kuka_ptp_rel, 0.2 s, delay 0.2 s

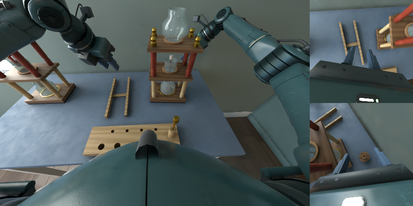R joints 90 26 -74 36 112 -79 -63, 678 -195 167, 21 60 -77, 94 -33 1, 74. L joints 92 47 -69 117 78 -89 48, 478 146 220, 47 -18 -86, -34 -94 0, 36. Torso joints 228. Base. Head -3 50. Camera 106 -4 432, 64 -3 -77, -5 -100 0

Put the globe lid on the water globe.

R: PTP_REL {A1 -3.48, A2 -0.78, A3 0.83, A4 -0.79, A5 -0.80, A6 2.47, A7 -2.07}
